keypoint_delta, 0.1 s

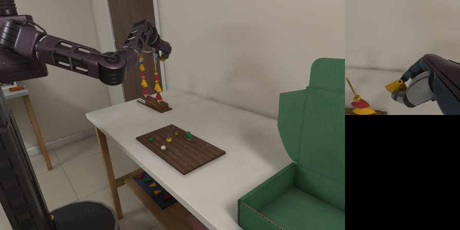R -63 172 1142, -18 82 54, 95 1 31, 6, tips 13 27 104, 13 54 105, 6 38 53, -8 36 47, -19 36 43. Base. Camera 458, -3 38 93, 100 9 0

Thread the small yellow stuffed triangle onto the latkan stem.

R493484552485499491471499494t501513496i502488497m500500500r500500500l500500500 B500500500
